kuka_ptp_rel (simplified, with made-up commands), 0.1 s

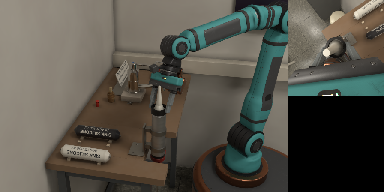R joints -60 -14 112 14 59 149, 291 487 202, 3 45 -89, 100 -7 0, 57. Camera -217 1541 891, 42 -77 -48, -88 -48 0

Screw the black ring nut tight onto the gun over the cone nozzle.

PTP_REL {A1 -0.20, A2 0.02, A3 0.00, A4 -0.34, A5 -0.15, A6 0.79}
GRIP(49.3)
